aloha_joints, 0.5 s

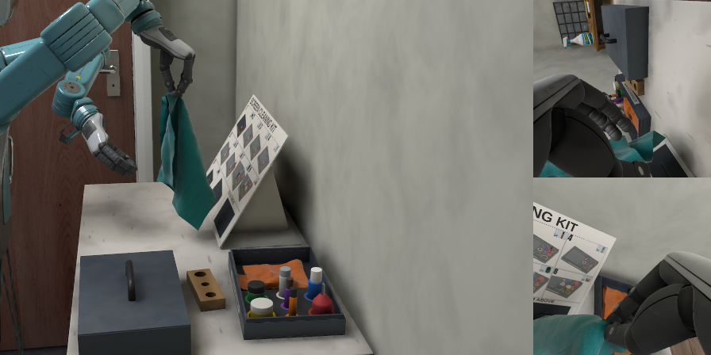R joints 148 36 -102 103 92 -107 101, 511 -213 333, 0 0 -100, 73 -68 0, 0, tips 14 38 124, 18 50 125, 5 46 124. L joints 118 9 -106 127 26 -51 30, 419 -132 147, 75 -22 -63, 25 97 -3, 36, tips 15 -21 125, 21 -72 125, 4 -73 125. Torso joints 200. Base. Camera 149 -1684 665, 34 88 -33, 94 -35 3
[2.059, 0.158, -1.842, 2.213, 0.458, -0.893, 0.516, 0.38, 0.015, -0.021, 0.125, 0.021, -0.072, 0.125, 0.004, -0.073, 0.125, 2.582, 0.622, -1.781, 1.793, 1.605, -1.862, 1.761, 0.00, 0.014, 0.038, 0.124, 0.018, 0.050, 0.125, 0.005, 0.046, 0.124, 0.200, 0.000, 0.000, 0.000]

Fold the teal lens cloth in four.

[2.036, 0.116, -1.865, 2.189, 0.374, -0.892, 0.479, 0.38, 0.016, -0.021, 0.125, 0.021, -0.072, 0.125, 0.005, -0.073, 0.125, 2.582, 0.622, -1.781, 1.794, 1.604, -1.861, 1.760, 0.00, 0.017, 0.055, 0.117, 0.019, 0.036, 0.119, 0.004, 0.044, 0.122, 0.200, 0.000, 0.000, 0.000]
